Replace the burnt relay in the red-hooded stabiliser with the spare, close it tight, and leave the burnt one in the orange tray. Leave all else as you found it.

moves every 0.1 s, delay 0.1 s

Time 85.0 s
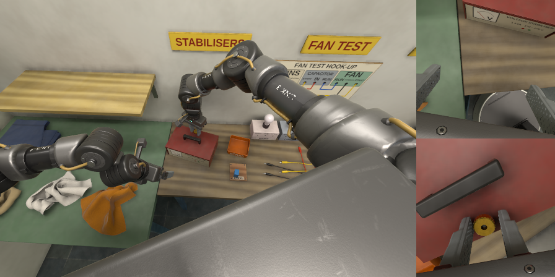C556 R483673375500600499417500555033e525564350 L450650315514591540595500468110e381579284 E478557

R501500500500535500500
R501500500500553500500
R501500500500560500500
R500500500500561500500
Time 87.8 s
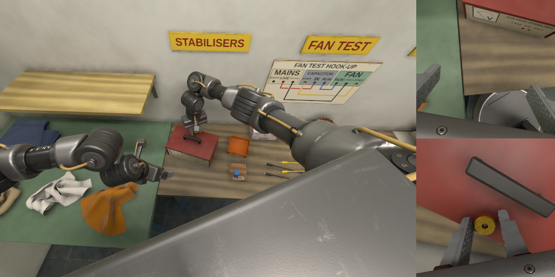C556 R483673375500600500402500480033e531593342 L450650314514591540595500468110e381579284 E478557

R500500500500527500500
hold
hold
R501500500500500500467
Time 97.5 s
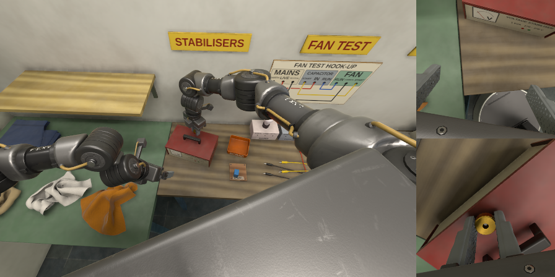C556 R483672375500600500583500444023e531580348 L450649314513591540595500468110e380579284 E478556

R499499500500439500500
R499499500500438500500e496484504
R499499500500438500500
R499499500500439500500
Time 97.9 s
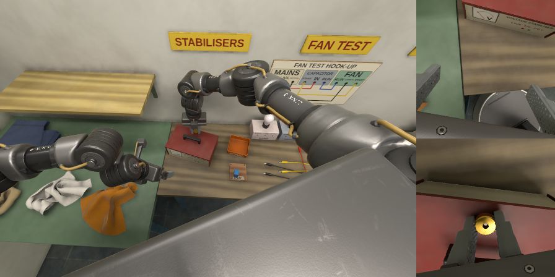C556 R483672375500600500597500524023e530574349 L450649315513591540595500468110e380579284 E478557

R499499500500439500500
R499499500500439500500
R499499500500438500500
R499499500500439500500
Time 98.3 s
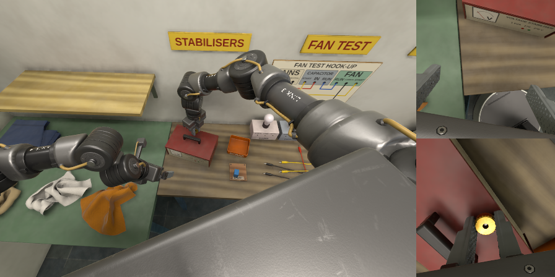C556 R483672375500600500549500587023e528569350 L450649314513591540595500468110e380579284 E478556

R499499500500438500500
R499499500500438500500e497493500
R499499500500439500500e499500500
R499499500500440500500
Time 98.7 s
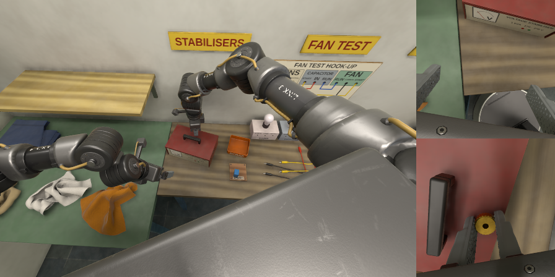C556 R483672375500600500467500595023e526566350 L450649314513591540595500468110e381579284 E478557

R499500500500439501500
R499500500500451500500e494492499
R499500500500473500500
hold
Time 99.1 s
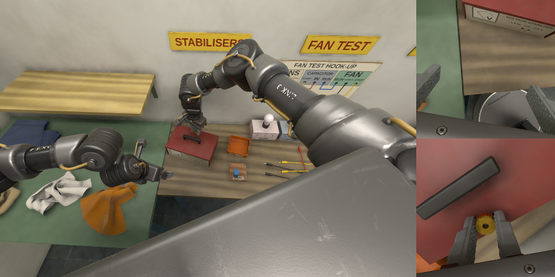C556 R483672375500600500417500556023e525563350 L450649315513591540595500468110e381579284 E478557

hold
hold
R499500500500500500510
hold
hold
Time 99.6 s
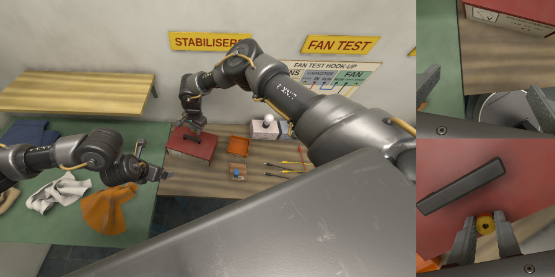C556 R483672375500600500416500555026e524563350 L450649314513591540595500468110e380579284 E478557

hold
R501500500500513500500
R501500500500535500500
R501500500500553500500
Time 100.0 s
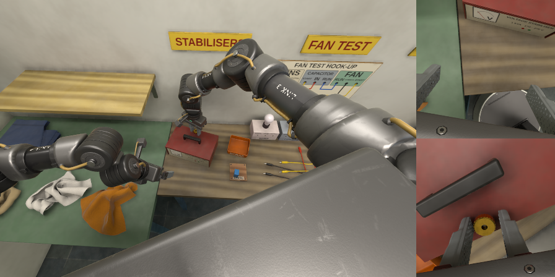C556 R483672375500600500423500564033e525565350 L450649314514591540595500468110e381579284 E478556

R500500500500561500500
R500500499500562500500
R500500500500561500500
R500500500500561500500
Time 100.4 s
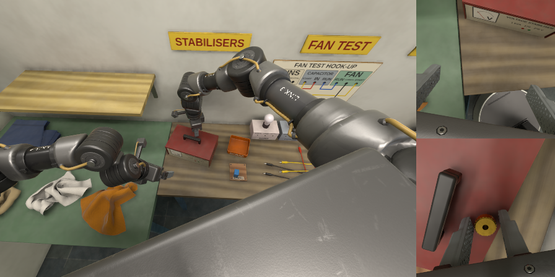C556 R483672375500600500493500600033e529570350 L450649314514591540595500468110e381579284 E478556

R500500500500561500500
R500500500500561500500
R501500500500561500500
R501500500500561500500
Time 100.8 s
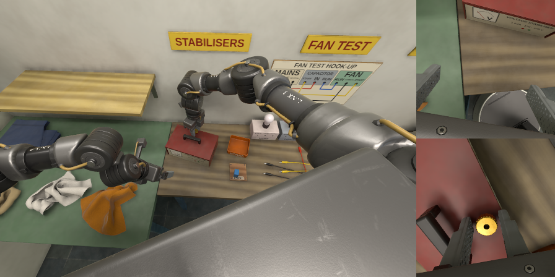C556 R483672375499600500569500572033e531576349 L450649314514591540595500468110e381579284 E478557

R500500500500561500500
R500500499500561500500
R500500500500561499500
R500500500499561499500
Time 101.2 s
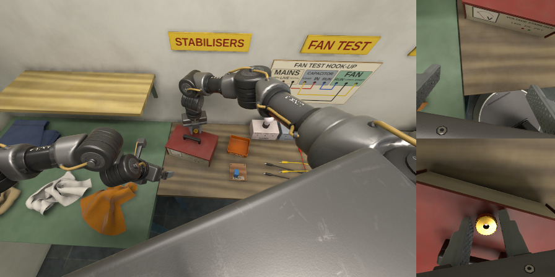C556 R483672375500600500600500498033e532580348 L450649314514591540595500468110e381579284 E478556

R499500500500561500500
R500500499500561500500
R500500500500562500500
R501500500500561500500
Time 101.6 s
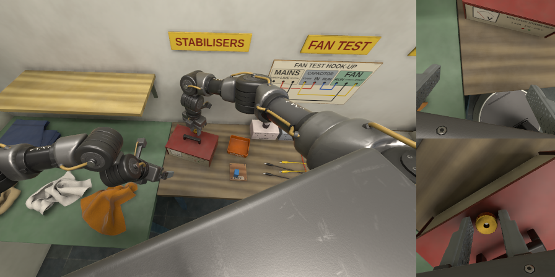C556 R483672375500600500566500425033e532585346 L450649314514591540595500468110e381579284 E478556

R500500500500561500500e499503499
R500500499500561500500
R499499500500561500500
R500500499500562500500
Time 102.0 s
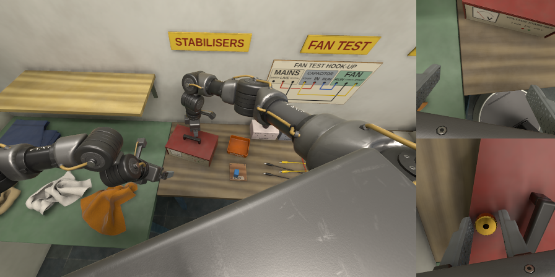C556 R483672375500600500489500401033e532587345 L450649314514591540595500468110e381579284 E478556

R500500500500562500500
R501500500499562500500
R500500500499561500500
R500500499500561500500
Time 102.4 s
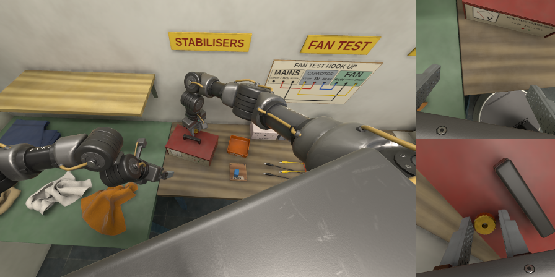C556 R483672375500600500419499442033e532590344 L450649314514591540595500468110e381579284 E478556

R500500499500561499500
R500500500500549500500
R500500500500527500500
hold
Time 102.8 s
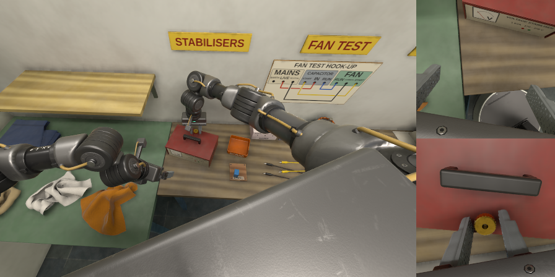C556 R483672375500600500401500511033e532593342 L450649314514591540595500468110e381579284 E478556

hold
R500500500500499500467
hold
R500500500500500500500
hold
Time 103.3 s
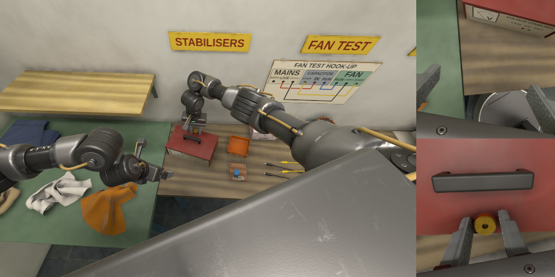C556 R483672375500600500401500513025e532593342 L450649314514591540595500468110e381579284 E478556

hold
hold
R499499500500488500500
R499499500500467500500
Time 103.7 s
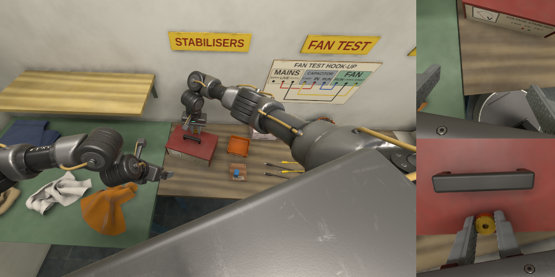C556 R483672375500600500400500509024e531592342 L450649314513591540595500468110e381579284 E478557

R499499500500450500500
R499499500500443500500
R499499500500441500500e502486507
R499498500500441501500e501478511
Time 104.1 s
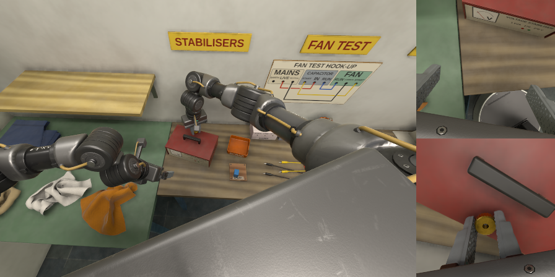C556 R483672375500600500419500441024e531589344 L450649315513591540595500468110e380579284 E478556

R499498500500441500500e501476510
R499498500500442500500
R499499500500441500500
R499499500500441500500
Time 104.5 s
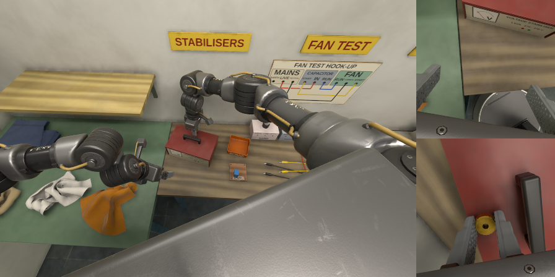C556 R483672375500600500485500401024e531582347 L450649314513591540595500468110e380579284 E478557

R499499500500441500500
R499499500500442500500e499485504
R499499500500442500500
R499499500500441500500
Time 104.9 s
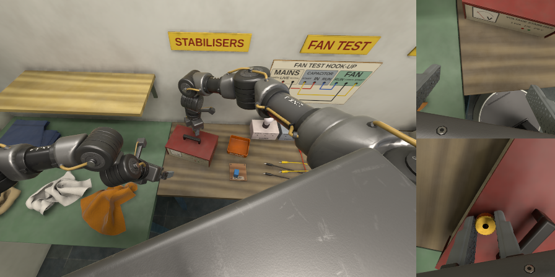C556 R483672375500600500560500420024e530577349 L450649315513591540595500468110e380579284 E478556

R499499500500441500500
R499499500500441500500
R499499500500442500500
R499499500500442500500
